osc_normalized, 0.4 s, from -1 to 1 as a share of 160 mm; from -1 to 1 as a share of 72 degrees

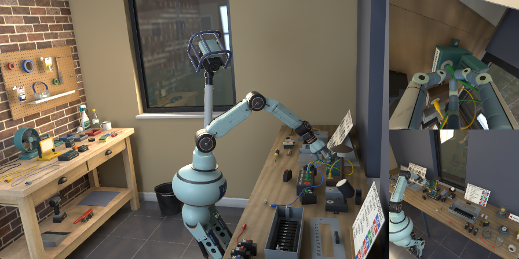R 668 228 74, 59 -10 -80, 78 -19 60, 8, tips 0 -17 147, 10 3 144, -9 4 144. Base. Camera 695 -1974 908, -35 90 -26, 94 34 -10

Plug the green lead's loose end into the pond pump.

[-0.010, 0.001, -0.074, 0.009, 0.057, 0.000, 1.00, 0.000, 0.000, 0.000, 0.000, 0.000, 0.000, 0.000, 0.000, 0.000, 0.000, 0.000, 0.000]
